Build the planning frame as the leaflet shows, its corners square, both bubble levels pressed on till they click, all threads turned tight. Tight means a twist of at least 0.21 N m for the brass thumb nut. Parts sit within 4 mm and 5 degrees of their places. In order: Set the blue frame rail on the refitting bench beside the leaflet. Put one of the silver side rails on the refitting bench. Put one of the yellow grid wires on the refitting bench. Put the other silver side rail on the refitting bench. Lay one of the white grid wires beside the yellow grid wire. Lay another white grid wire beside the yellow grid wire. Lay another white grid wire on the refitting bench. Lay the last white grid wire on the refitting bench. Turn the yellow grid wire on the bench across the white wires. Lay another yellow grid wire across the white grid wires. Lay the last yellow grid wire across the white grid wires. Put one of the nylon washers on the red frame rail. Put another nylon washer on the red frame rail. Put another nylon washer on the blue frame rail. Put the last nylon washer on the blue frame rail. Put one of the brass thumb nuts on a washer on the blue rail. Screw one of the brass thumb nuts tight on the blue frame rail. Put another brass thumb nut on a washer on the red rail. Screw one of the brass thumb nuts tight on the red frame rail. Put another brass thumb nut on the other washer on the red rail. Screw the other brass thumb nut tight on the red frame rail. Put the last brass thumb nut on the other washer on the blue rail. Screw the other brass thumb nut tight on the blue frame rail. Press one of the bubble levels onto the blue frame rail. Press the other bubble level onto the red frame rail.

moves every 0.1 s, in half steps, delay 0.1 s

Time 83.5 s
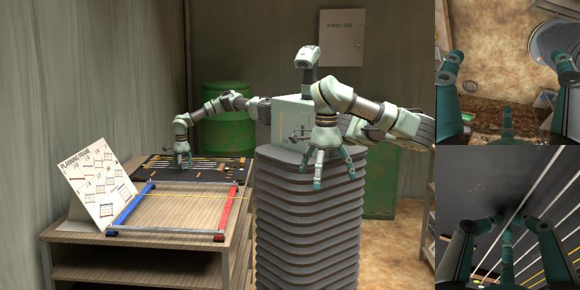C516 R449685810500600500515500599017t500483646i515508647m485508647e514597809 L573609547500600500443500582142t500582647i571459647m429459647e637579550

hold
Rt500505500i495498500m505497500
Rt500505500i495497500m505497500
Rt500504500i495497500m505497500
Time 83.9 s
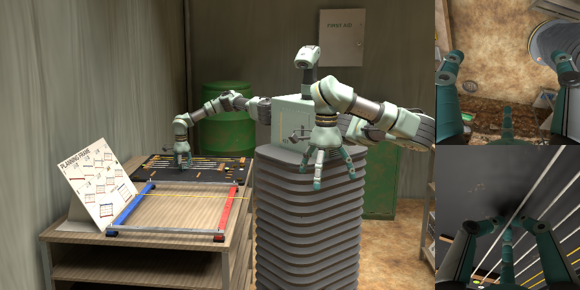C516 R449685810500600500515500599009t500487646i511506647m489506647e514597809 L573609547500600500443500582142t500582647i571459647m429459647e637579550

Rt500505500i495497499m505497499
Rt500501500
R503490501t500503498i495497497m505497497
R503484501t500505496i492495495m508495495
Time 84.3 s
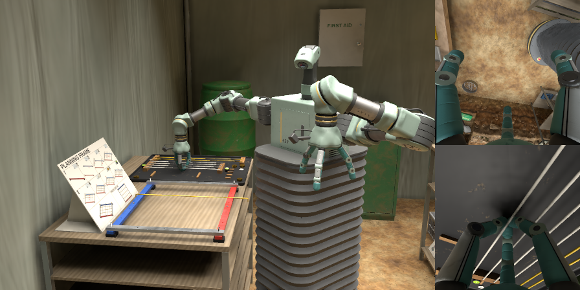C516 R449685810500600500515500599001t500491647i507504647m493504647e514597809 L573609547500600500443500582142t500582647i571459647m429459647e637579550

R503470501i493496495
R504458499t500506498i492496496
R504442499m508496496e518494509
R504432499t500505498e517494507
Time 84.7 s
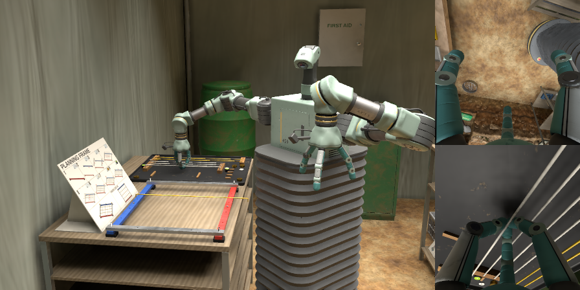C516 R449682810500600500515500599000t500492646i506503646m494503646e515596809 L573609548500600500443500582142t500582647i571459647m429459647e637579550

R503428501
R502434499t500505497
R503454501
R502474499
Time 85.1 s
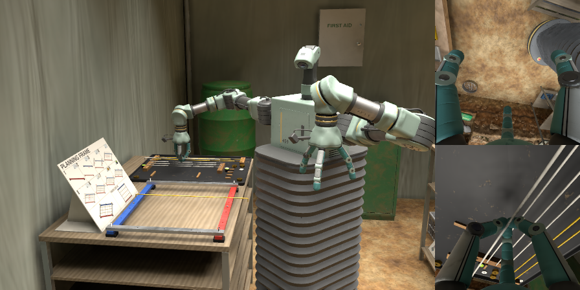C516 R449671810500600500515500599000t500492646i506503646m494503647e518595811 L573609548500600500443500582142t500582647i571459647m429459647e637579550

hold
hold
hold
R507496475
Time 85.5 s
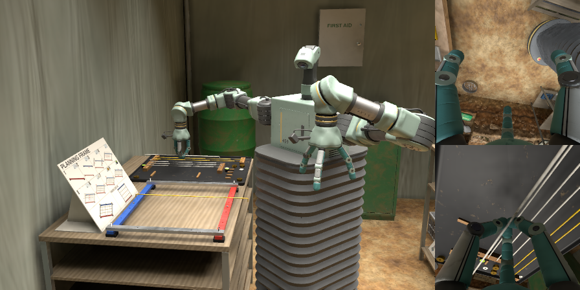C516 R449668810500600500515500599000t500492646i506503646m494503647e518594811 L573609547500600500443500582142t500582647i571459647m429459647e637579550

R511496444500498500500
R516494407
R520494380e493504498
R524494360e486508494
